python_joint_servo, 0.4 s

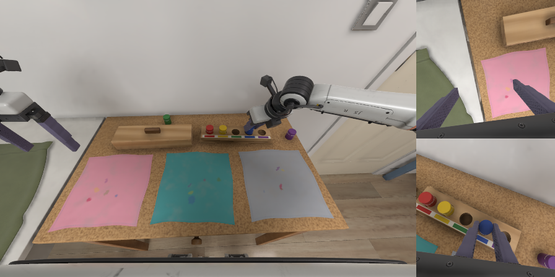R joints 87 46 -96 103 -114 62 -133, 569 -177 864, 44 13 -89, 29 -96 0, 31. L joints -26 109 24 101 106 -83 18, 404 459 954, 0 0 -100, 0 -100 0, 128. Torso joints 330. Base. Head 0 50. Camera 147 0 1295, 64 0 -77, 0 -100 0
right.servo_j([1.510, 0.801, -1.684, 1.792, -1.987, 1.079, -2.326])
right.gripper.move(0.031)
left.servo_j([-0.458, 1.897, 0.411, 1.763, 1.845, -1.451, 0.315])
left.gripper.move(0.128)
torso.move(0.330)
base.move(0.000, 0.000, 0.000)
head.move(-0.001, 0.874)

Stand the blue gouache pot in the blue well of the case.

right.servo_j([1.490, 0.797, -1.692, 1.788, -2.013, 1.060, -2.315])
right.gripper.move(0.028)
head.move(0.002, 0.873)
